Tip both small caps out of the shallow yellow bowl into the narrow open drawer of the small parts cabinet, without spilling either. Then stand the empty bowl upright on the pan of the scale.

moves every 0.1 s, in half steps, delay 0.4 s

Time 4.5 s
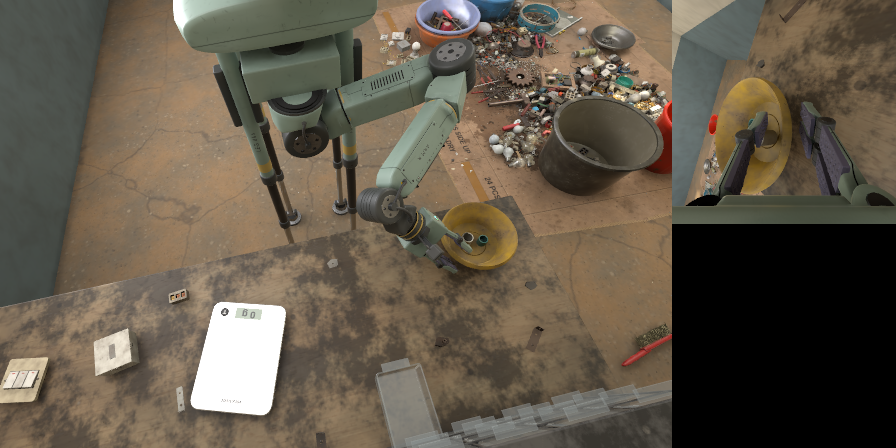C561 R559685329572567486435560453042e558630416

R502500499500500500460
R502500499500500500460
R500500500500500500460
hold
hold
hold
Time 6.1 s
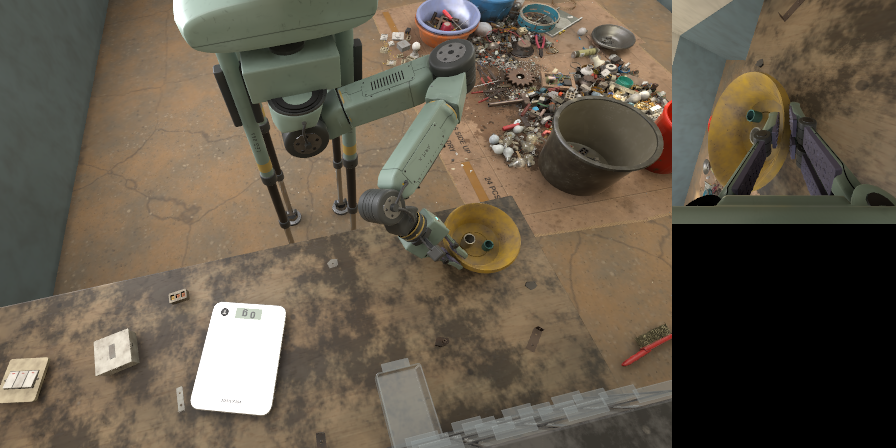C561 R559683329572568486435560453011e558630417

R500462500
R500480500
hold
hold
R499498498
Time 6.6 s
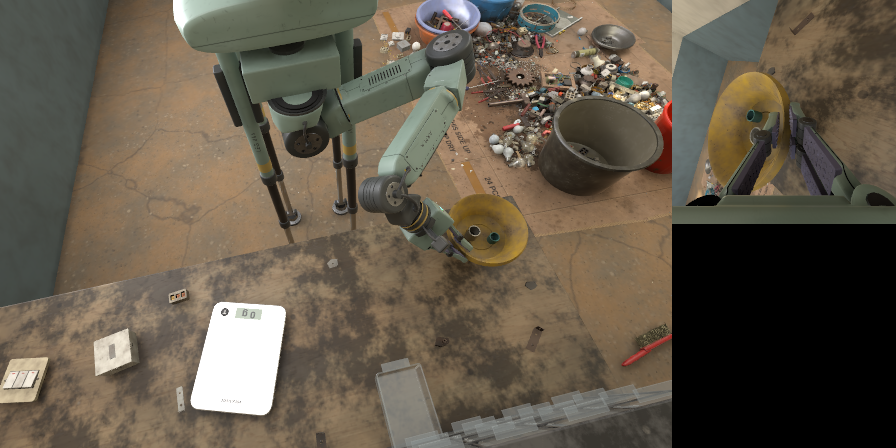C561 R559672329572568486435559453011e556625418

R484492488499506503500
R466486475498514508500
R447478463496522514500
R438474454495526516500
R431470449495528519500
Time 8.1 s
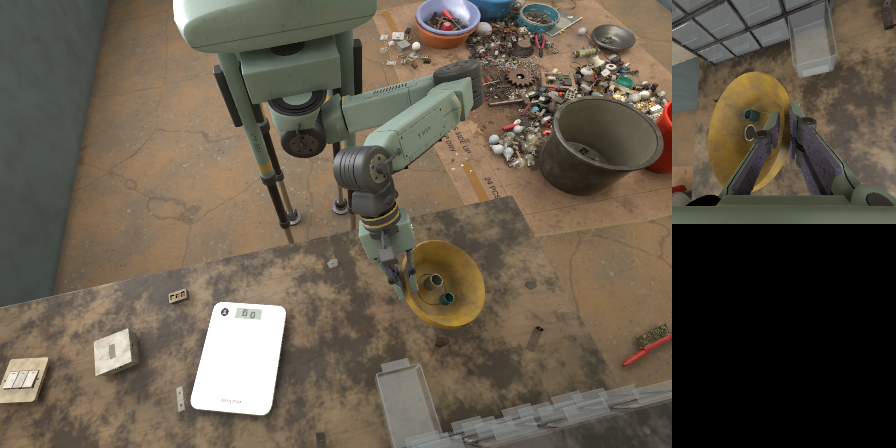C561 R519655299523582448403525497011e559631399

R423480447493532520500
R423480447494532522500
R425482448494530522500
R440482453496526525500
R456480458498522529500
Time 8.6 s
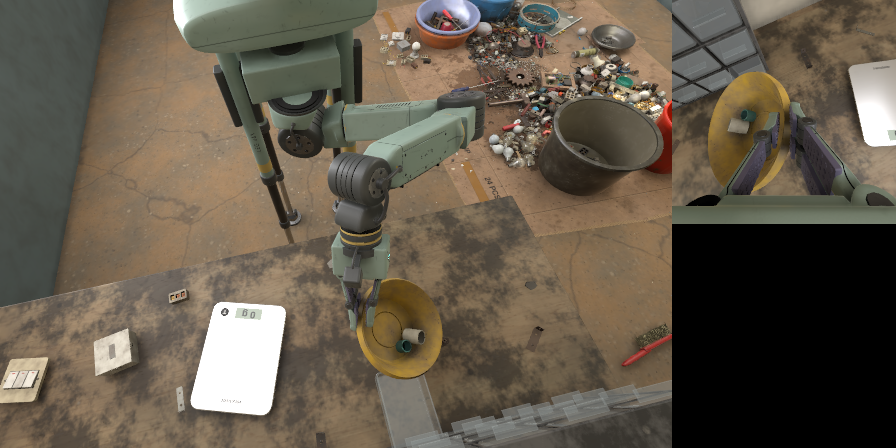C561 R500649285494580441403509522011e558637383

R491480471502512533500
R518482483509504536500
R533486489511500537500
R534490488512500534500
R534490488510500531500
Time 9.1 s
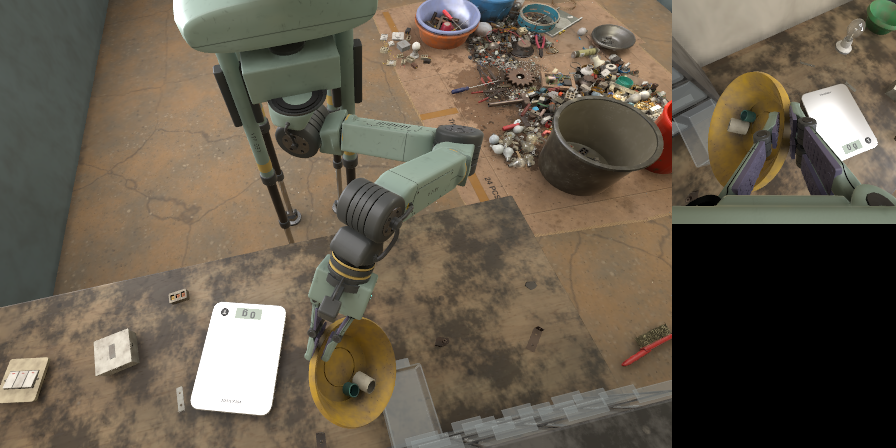C561 R487644273462573444410486542011e556646370

R534490491509500529500
R531488490508498527500
R529488491509498525500
R527490492507500521500
R525490491506500519500
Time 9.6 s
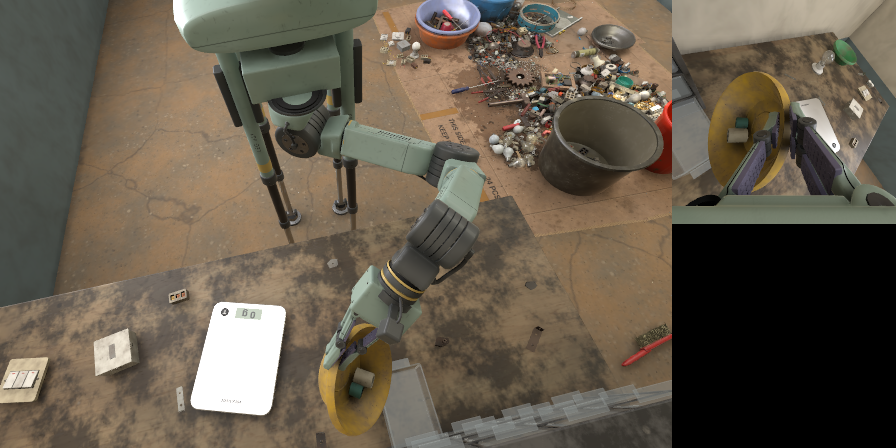C561 R497641270438561451422452539011e556657369

R523490492506500519500
R523492492505500518500
R523494492504500516500
R523496492505500518500
R521496493507498517500
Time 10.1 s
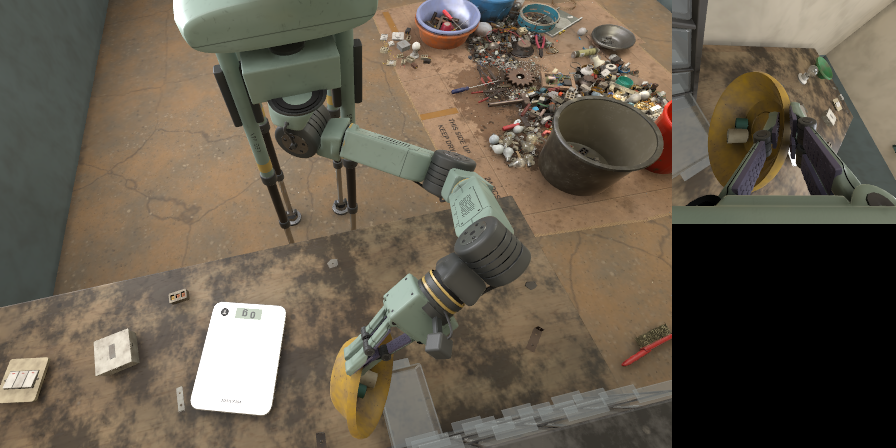C561 R504638268428552454432436536011e555661368

R523496492507498517500
R523496492505500518500
R523498492505500518500
R523500492505500518500
R523500492505500518500
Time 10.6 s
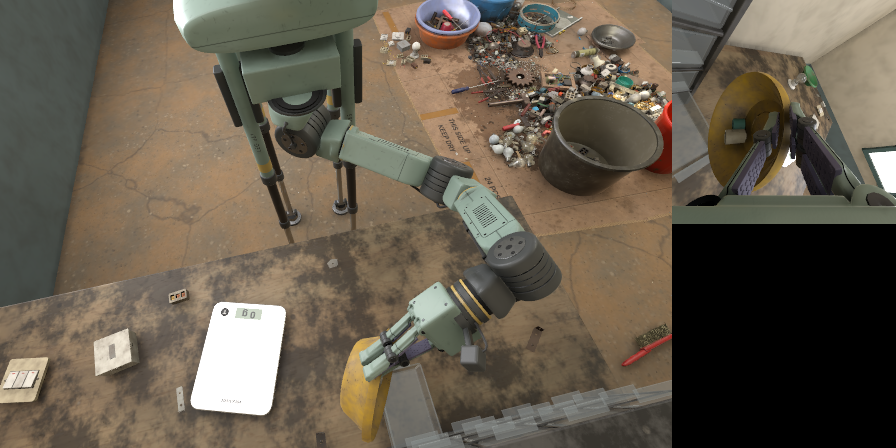C561 R511637266420541456444423531011e554664366

R521500493506500515500
R519500494505500513500
R513500495503500510500
hold
hold
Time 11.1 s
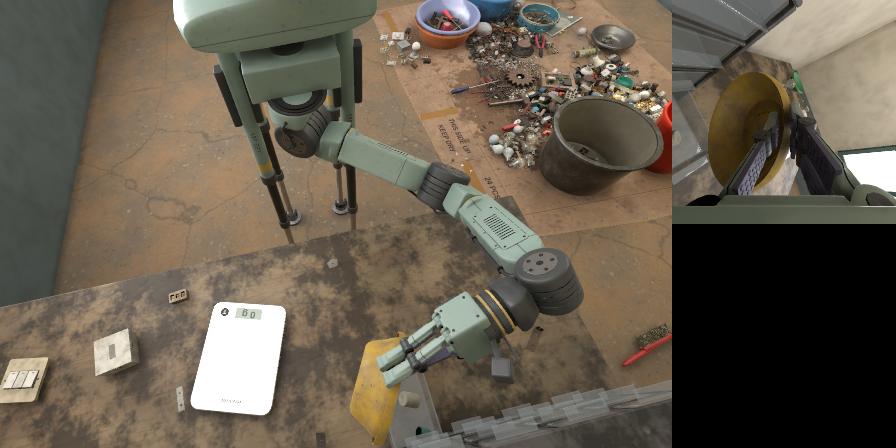C561 R516637264414530458456415528011e553667364

hold
hold
hold
R484498504496502493500
R467496511491502484500
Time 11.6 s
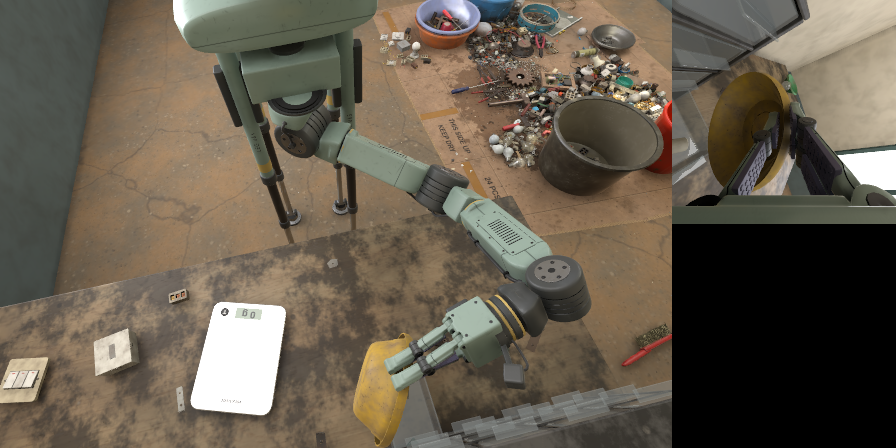C561 R518637263413527459460412527011e552668363

R451494515487504477500
R444496519485506474500
R435498520485506472500
R434500521482506471500
R430506523481508469500
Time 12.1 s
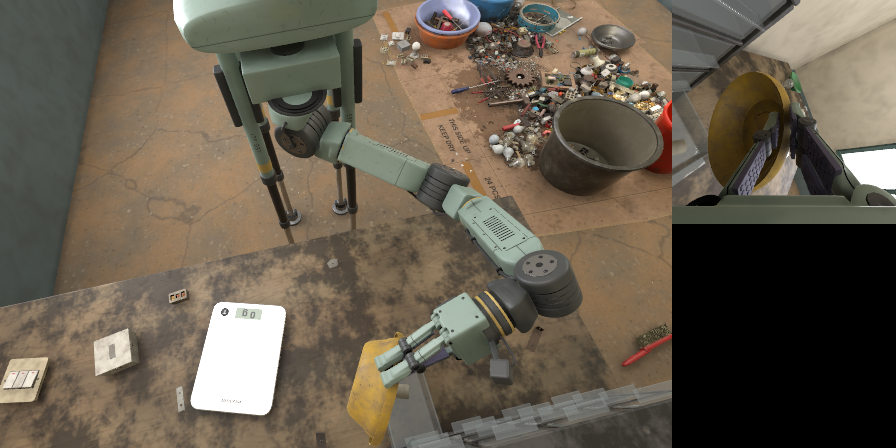C561 R510636266416536459450420534011e553667364

R430514523483508468500
R432518522483508468500e500492500
R432522522483508468500
R430526523483506468500
R432528522483506468500
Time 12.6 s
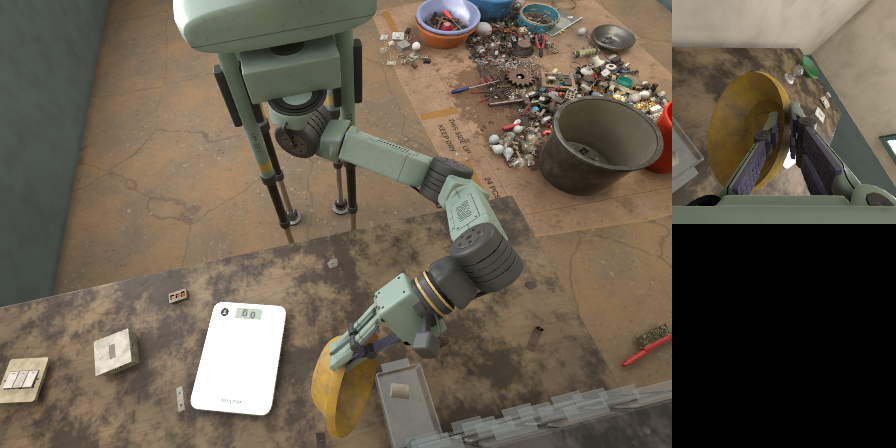C561 R493638270425550457433442547011e554663366

R432530522481508469500
R432532522481508469500
R432534522483506468500
R430534523482506467500
R431534520483508468500
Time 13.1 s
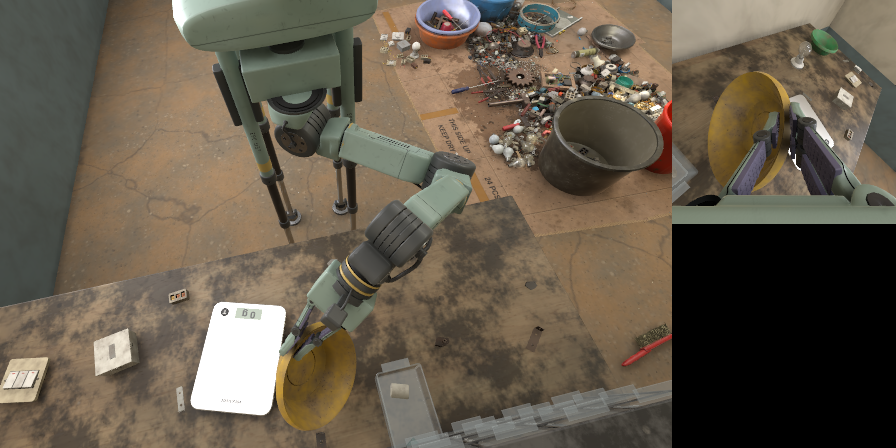C561 R474645276440563451424473559011e554658365

R431534520483508468500
R430536523483508468500
R432534522481506469500
R432536522481506469500
R432538522483506468500
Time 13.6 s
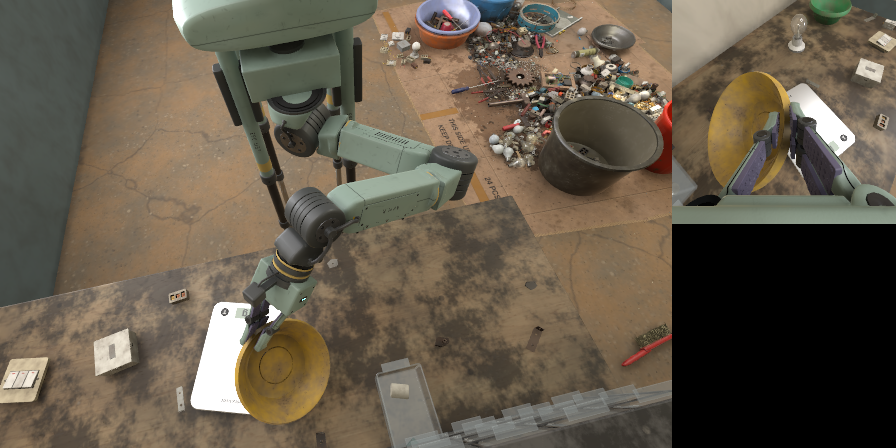C561 R453655281459571442425510565011e551648360

R434540521483506468500
R435544520484508470500
R448544517486506475500
R459546513489504481500
R475544509493502488500
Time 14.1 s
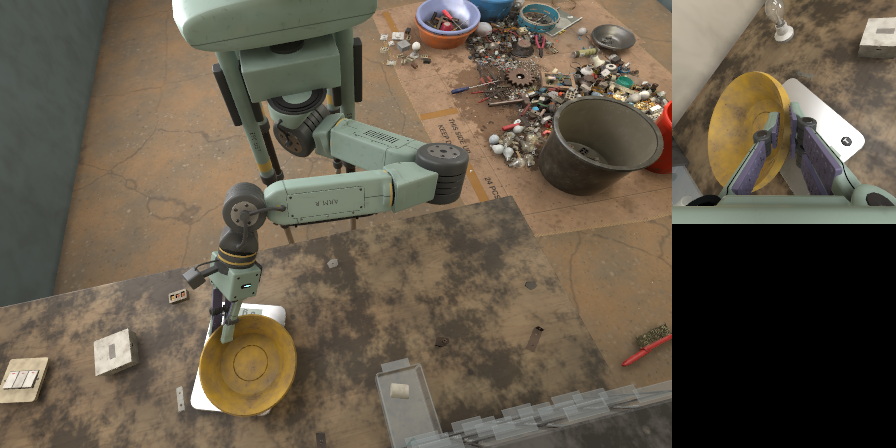C561 R436665286476570433435539565011e539632347

R490538503
R498532501
R500526500
hold
R501502502
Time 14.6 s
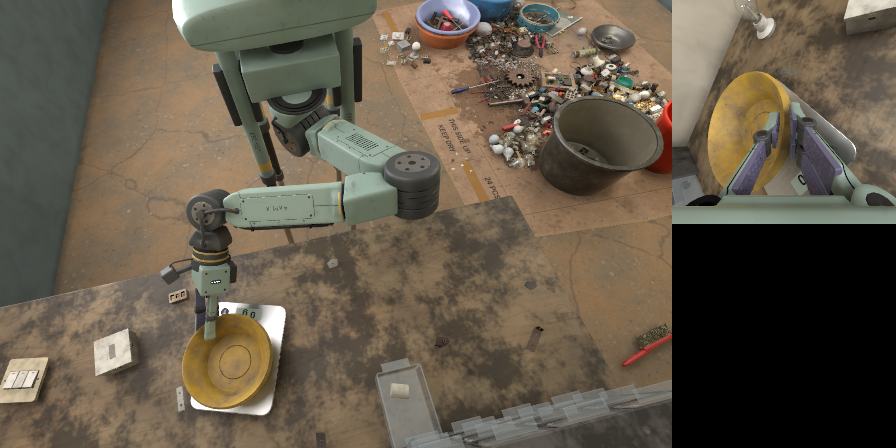C561 R427678289484568428444553563011e527628338

hold
R500500500
R500500500500500500533
hold
R500500500
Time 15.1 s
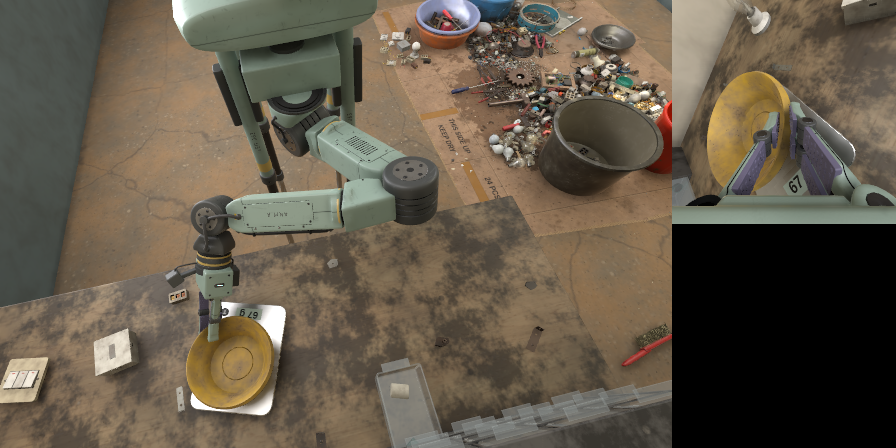C561 R427680289484568428444553563011e527629337

hold
hold
hold
hold
hold
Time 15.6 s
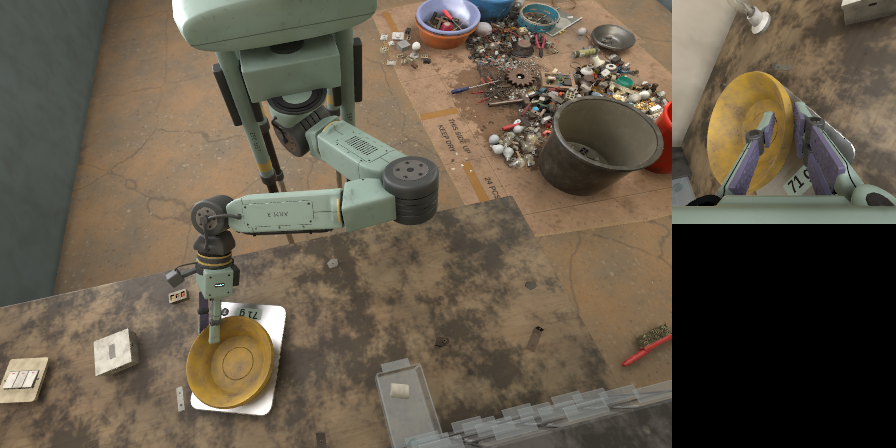C561 R427680289484568428444554563037e527629337

R500498500
R502488508
R504474516
R505460522
R506448524
R506436524e506486515
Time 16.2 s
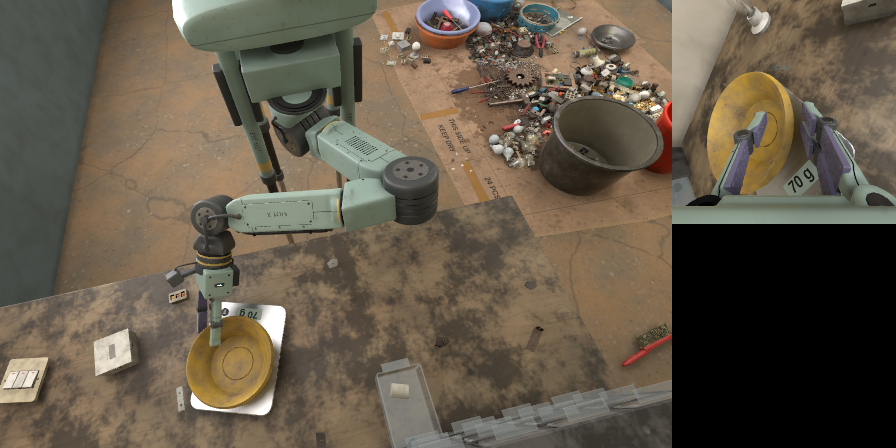C561 R427679289484568428444553563044e527629337

R505426522e502506504
R505428518e500504500
R502436512e497488504
R501448511e497482506
R502462508
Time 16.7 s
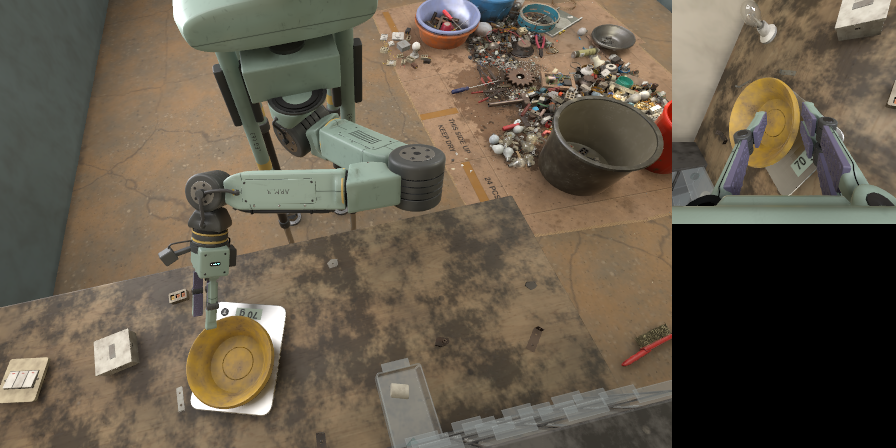C561 R429662296484568428444553563044e529626341

R501478502
hold
hold
hold
hold
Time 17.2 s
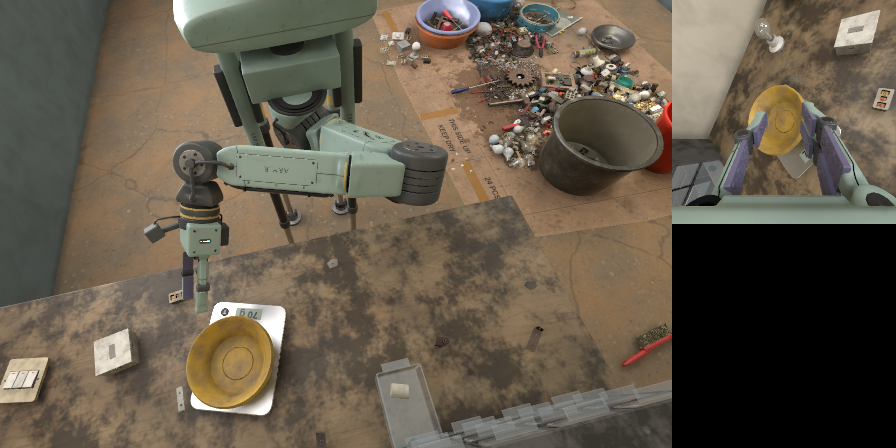C561 R429651298484568428444553563044e529623342

hold
hold
hold
hold
hold
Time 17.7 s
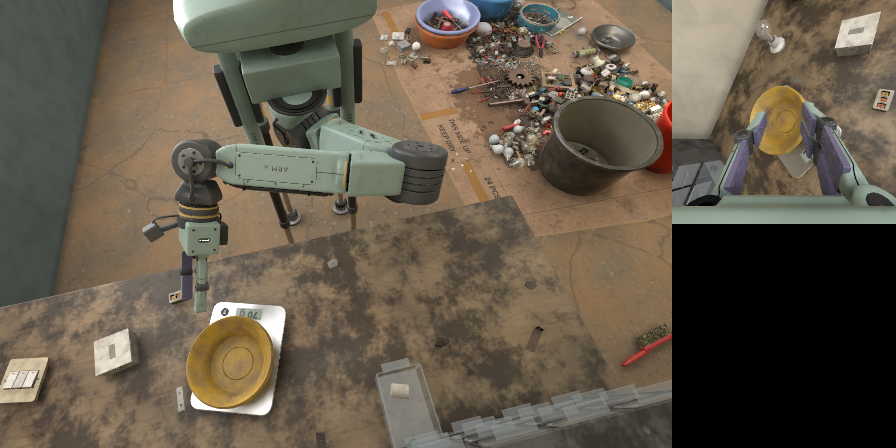C561 R429651298484568428444553563044e529623342

hold
hold
hold
hold
hold
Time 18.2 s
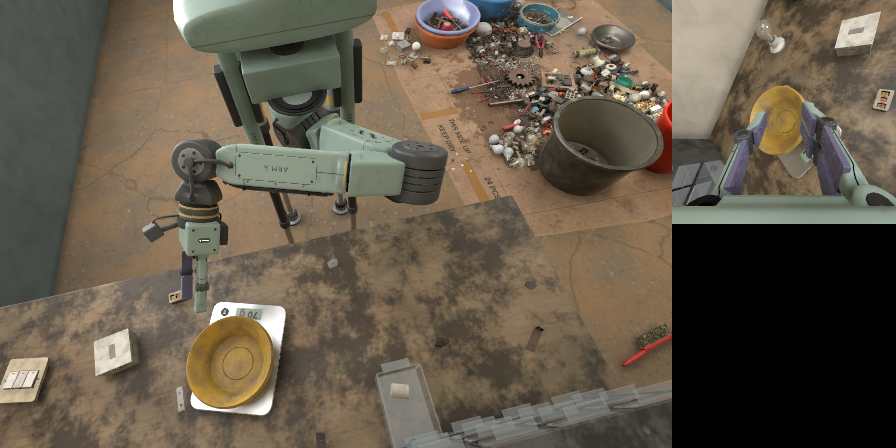C561 R429651298484568428444553563044e529623342

done
